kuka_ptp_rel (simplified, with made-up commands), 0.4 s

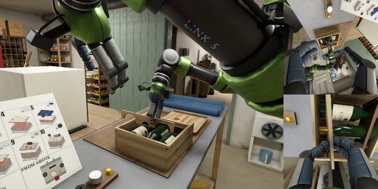R joints 0 0 110 32 -88 113, 506 -173 165, 11 -10 -99, -35 -94 5, 3, tips 0 -10 145, 12 10 146, -12 9 146. L joints 8 24 101 60 -85 161, 615 117 371, -3 -60 -80, 76 -53 38, 70, tips 0 44 145, 12 -43 147, -12 -43 147. Torso joints 805. Base. Camera 509 452 408, 7 -97 -23, -100 -7 2

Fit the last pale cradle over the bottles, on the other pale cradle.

R: PTP_REL {A1 0.02, A2 -0.20, A3 -0.73, A4 -0.29, A5 2.76, A6 5.24}
R: GRIP(0.0)
L: GRIP(70.2)
